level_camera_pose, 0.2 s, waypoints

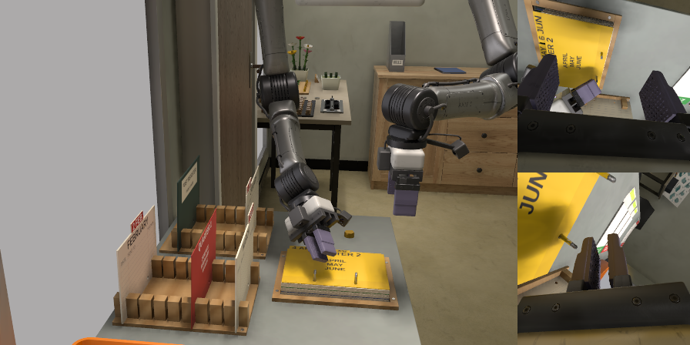R 128 499 976, 26 53 -81, 64 -72 -26, 13. L 265 377 956, 0 100 0, -12 0 -99, 94. Camera 593, 0 32 95, 100 0 0
R532625494526553419564428474013 L566594489500600500488500401094

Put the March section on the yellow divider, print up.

R527621490527562426574438474013
